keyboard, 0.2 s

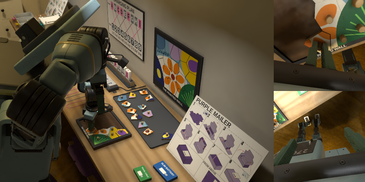R -124 579 849, 0 100 0, 22 0 -97, 110. L -236 1033 1260, -14 99 3, -23 0 -97, 11. Base. Camera 1873, 0 54 84, 100 0 0

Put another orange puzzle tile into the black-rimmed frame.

L> d1 f2 s2 x3
